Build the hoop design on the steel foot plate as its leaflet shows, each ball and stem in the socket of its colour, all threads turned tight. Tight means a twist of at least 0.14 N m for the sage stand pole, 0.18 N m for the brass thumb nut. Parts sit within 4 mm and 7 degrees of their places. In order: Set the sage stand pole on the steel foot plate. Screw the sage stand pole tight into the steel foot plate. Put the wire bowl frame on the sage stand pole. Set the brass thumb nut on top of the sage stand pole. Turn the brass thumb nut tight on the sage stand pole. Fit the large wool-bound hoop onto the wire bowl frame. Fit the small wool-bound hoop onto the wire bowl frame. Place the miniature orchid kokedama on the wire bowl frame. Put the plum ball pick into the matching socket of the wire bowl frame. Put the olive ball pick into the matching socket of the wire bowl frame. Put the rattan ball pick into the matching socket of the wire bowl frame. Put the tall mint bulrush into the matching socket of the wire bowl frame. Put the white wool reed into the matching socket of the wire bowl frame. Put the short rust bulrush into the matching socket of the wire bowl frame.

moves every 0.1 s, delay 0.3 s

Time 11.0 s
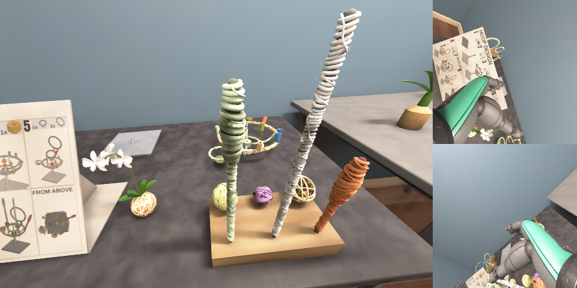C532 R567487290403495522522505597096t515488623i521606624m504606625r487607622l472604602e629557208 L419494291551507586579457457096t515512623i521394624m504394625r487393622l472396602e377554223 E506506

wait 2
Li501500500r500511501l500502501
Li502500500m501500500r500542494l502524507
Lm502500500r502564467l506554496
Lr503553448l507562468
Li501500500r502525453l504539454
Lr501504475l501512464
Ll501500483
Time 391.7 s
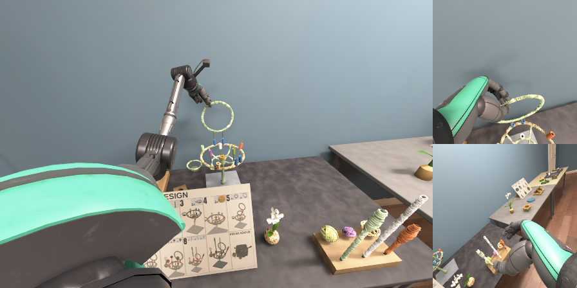C530 R624543246461554574588500547060t515509624i524585625m507585625r490540566l479539560e589571140 L492554443549586512520503402001t514461623i523446625m506445624r490457556l478458551e461557341 E548528

L501505500
L500505500500499500500
hold
hold
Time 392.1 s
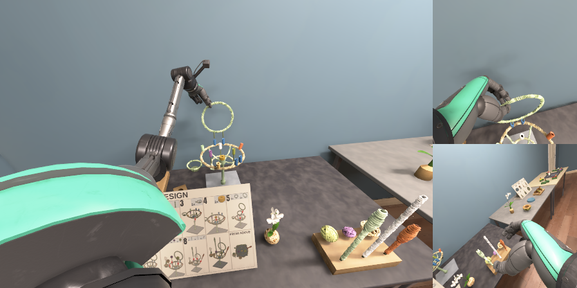C530 R624543246461554574588500547060t515509624i524585625m507585625r490540566l479539560e589571140 L492555443550586513521503402001t514461623i523446625m506445624r490457556l478458551e461559341 E548528

hold
L500501500
L501503501
L501505501
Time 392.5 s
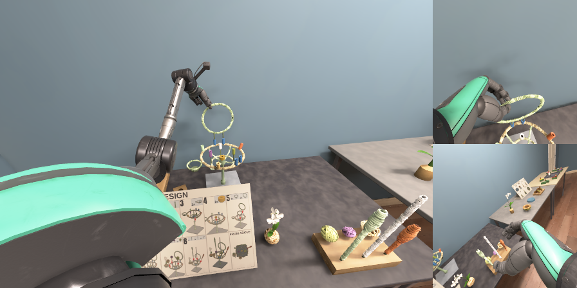C530 R624543246461554574588500547060t515509624i524585625m507585625r490540566l479539560e589571140 L492557443550586513521503402001t514461623i523446625m506445624r490457556l478458551e461560340 E548528

L500505500
L500505500
L500504500
L500505500
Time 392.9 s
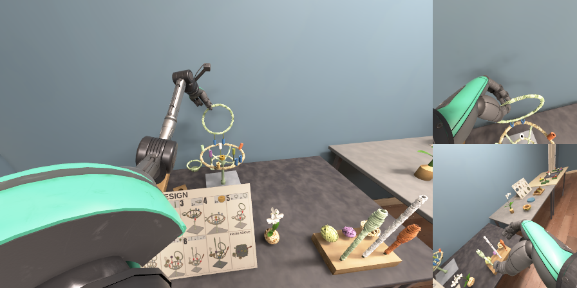C530 R624543246461554574588500547060t515509624i524585625m507585625r490540566l479539560e589571140 L492558444550586513521503402001t514461623i523446625m506445624r490457556l478458551e461560340 E548528

L499505499
L500505499
L500505500
L500505500
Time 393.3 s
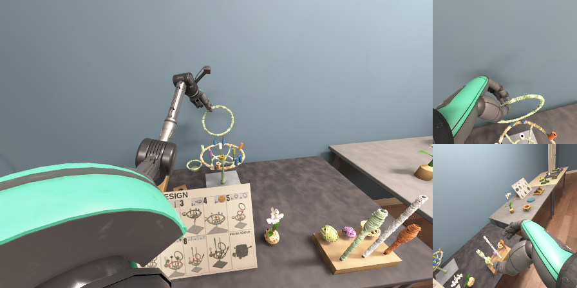C530 R624543246461554574588500547060t515509624i524585625m507585625r490540566l479539560e589571140 L492561444550586513521503402001t514461623i523446625m506445624r490457556l478458551e461561340 E548528

L500505500
L500504500
L499505500
L499504500
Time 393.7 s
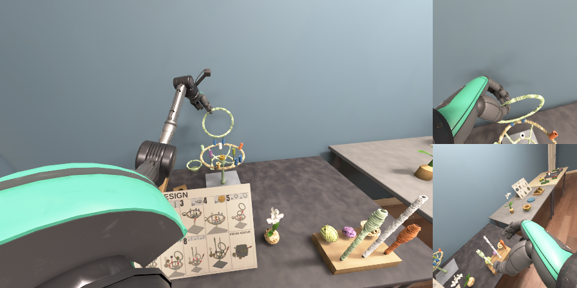C530 R624543246461554574588500547060t515509624i524585625m507585625r490540566l479539560e589571140 L492563444550586513521503402001t514461623i523446625m506445624r490457556l478458551e460563339 E548528

hold
hold
hold
hold
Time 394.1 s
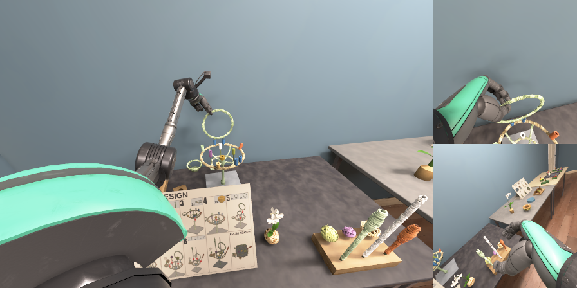C530 R624543246461554574588500547060t515509624i524585625m507585625r490540566l479539560e589571140 L492565444550586513521503402001t514461623i523446625m506445624r490457556l478458551e460564339 E548528

L501501500t503477490i499512495
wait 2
Li497510496
hold
Lt502482493i497507497m500508496
Lt501494498i500503499m500503499
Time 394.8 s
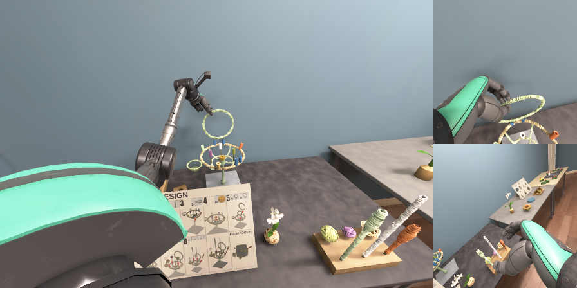C530 R624543246461554574588500547060t515509624i524585625m507585625r490540566l479539560e589571140 L493565444550586513521503402001t514461623i525446625m506445624r490457556l478458551e460564339 E548528

Lt500501500i501500500m500499500
Lt500501500i501499500
Lt500501500i500498500m500498500
Lt500501500i500498500m500498500
Lt500505500i500493500m500494500r500501501l500501501
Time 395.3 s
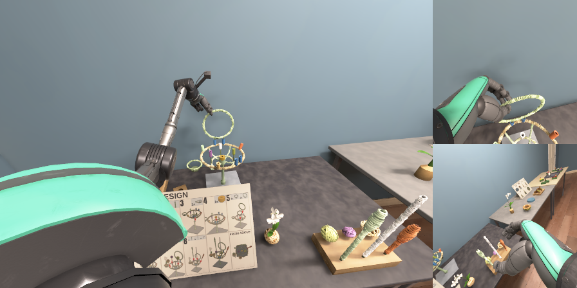C530 R624543246461554574588500547060t515509624i524585625m507585625r490540566l479539560e589571140 L493565444550586513521503402003t515463624i525445625m506444624r490457556l478458551e460564339 E548528

L500499500t500513500i499487499m500488500r500501502l500500503
Lt500514500i499486500m500487501r500502506l500501504
Lt500510500r500501504l501502506
Lr500503504
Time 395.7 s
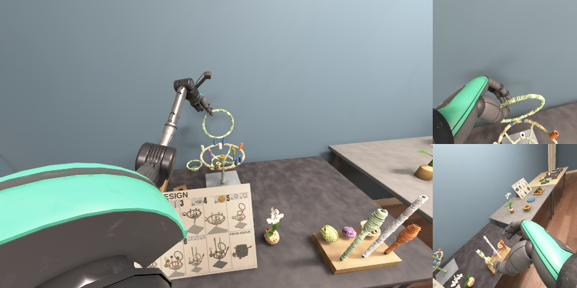C530 R624543246461554574588500547060t515509624i524585625m507585625r490540566l479539560e589571140 L493565444550586513521503402009t514465624i525442625m506441624r490457556l478458551e460564339 E548528

Lr500502503l501501502
Li499499500r500501503l500500502
hold
Lr500500502
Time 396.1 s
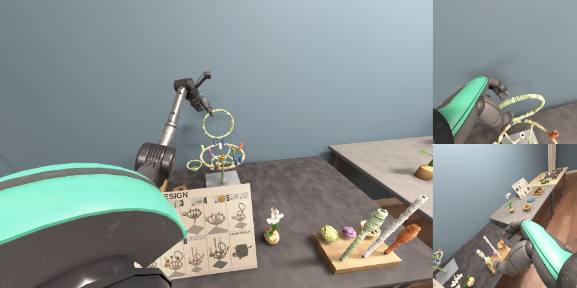C530 R624543246461554574588500547060t515509624i524585625m507585625r490540566l479539560e589571140 L493565444550586513521503402035t514478624i524428625m506428625r490459561l478460557e460564339 E548528

L499499500r500500502l501500501
Lr500499502
hold
L499498499
L496492499
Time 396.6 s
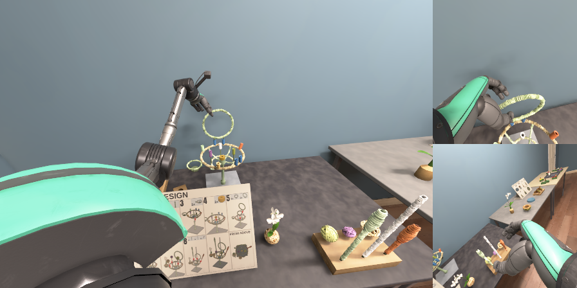C530 R624543246461554574588500547060t515509624i524585625m507585625r490540566l479539560e589571140 L492565444550586513521503402036t514479624i523427625m506428625r490461565l478460559e460564339 E548528

L492486498
L487478495500500499500
L483474492500498498500
L481481487499492496500
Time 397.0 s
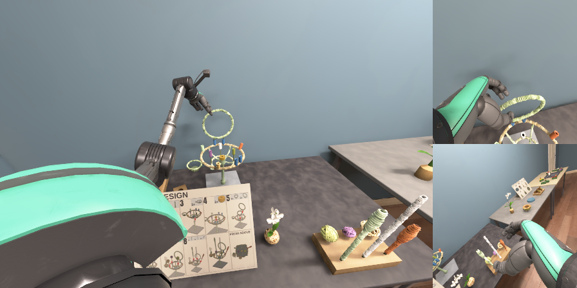C530 R624543246461554574588500547060t515509624i524585625m507585625r490540566l479539560e589571140 L491563443550586513521503402036t514479624i523427625m506428625r490460566l479460559e460564339 E548528

L482494481498487493500
L484502478497485491500
L484503477497484491500
L481500476497483493500
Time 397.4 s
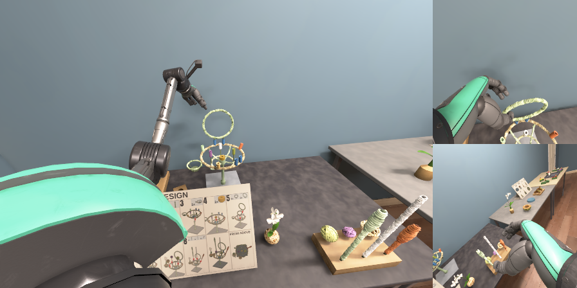C530 R624543246461554574588500547060t515509624i524585625m507585625r490540566l479539560e589571140 L484554439552583517529501404036t514479624i523427625m506428625r490460566l479460559e456563339 E548528

L478497475497482494500
L475493473497482497500
L472488472497481500500
L468483472497481502500
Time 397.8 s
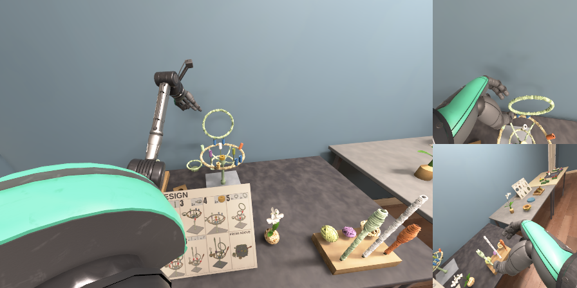C530 R624543246461554574588500547060t515509624i524585625m507585625r490540566l479539560e589571140 L477554429557577528551494414036t514479624i523427625m506428625r490460566l479460559e452574334 E548528

L466480473497482504500e485494499
L464478473497483506500e482489500
L465478474496483507500
L470483479497486505500
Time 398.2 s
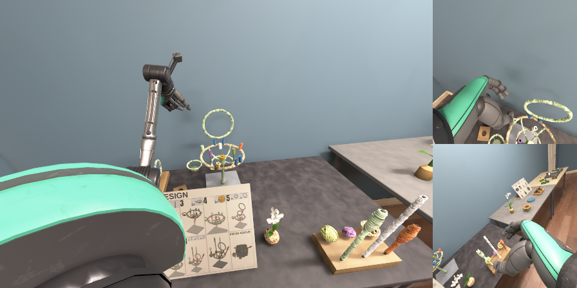C530 R624543246461554574588500547060t515509624i524585625m507585625r490540566l479539560e589571140 L464548418548578541572491431036t514479624i523427625m506428625r490460566l479460559e448577331 E548528

L476491485497490504500e487492499
L478496489497491504500e467484491
L479496490498491503500e451475484
L474499489498490503500e453474481
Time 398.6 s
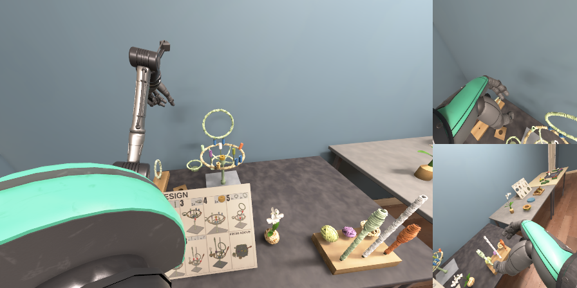C530 R624543246461554574588500547060t515509624i524585625m507585625r490540566l479539560e589571140 L450540409532582547586495449036t514479624i523427625m506428625r490460566l479460559e442573331 E548528

L468507489496488503500e462482479
L465516491495487503500e471488480
L465528497495488502500e481500482
L466539502495490501500
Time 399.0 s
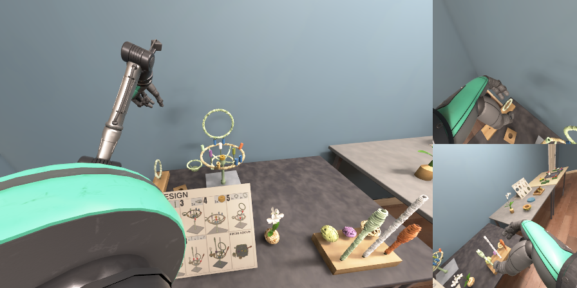C530 R624543246461554574588500547060t515509624i524585625m507585625r490540566l479539560e589571140 L440540404521585548593498462036t514479624i523427625m506428625r490460566l479460559e426565325 E548528

L468544506495491500500
L472547507496492500500
L475548507497493500500
L478549508498492500500e498514488
